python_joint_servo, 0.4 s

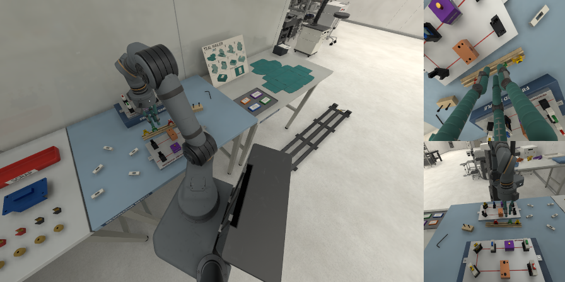R joints 68 -47 22 96 -20 74 -20, 455 -273 99, -1 1 -100, 37 93 0, 22. Torso joints 700. Base. Camera -32 101 664, 22 -54 -81, -93 -38 0
arm.servo_j([1.193, -0.828, 0.382, 1.670, -0.356, 1.294, -0.348])
arm.gripper.move(0.022)
torso.move(0.700)
base.move(0.000, 0.000, 0.000)

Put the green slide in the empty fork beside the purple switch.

arm.servo_j([1.126, -0.767, 0.457, 1.584, -0.355, 1.293, -0.122])
